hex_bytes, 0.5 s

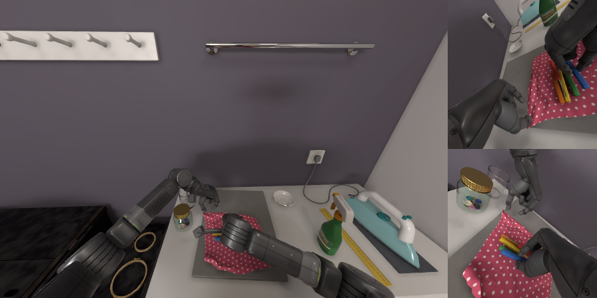R 14 556 366, -1 100 6, -1 -6 100, 0, tips 15 34 125, 16 55 126, 6 44 64, -9 41 57, -21 41 52. L -64 544 489, 0 100 0, -91 0 -41, 18, tips 15 -24 124, 15 -70 125, 6 -44 74, -10 -40 66, -22 -39 60. Base. Camera 822, 0 45 90, 100 0 0

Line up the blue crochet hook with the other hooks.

8608F389E76D7E5952FFF80080080080080080080180E7FA7F480A7F88008008007FD804801800800800D08800800800800800800800800800800800800800800800800800800
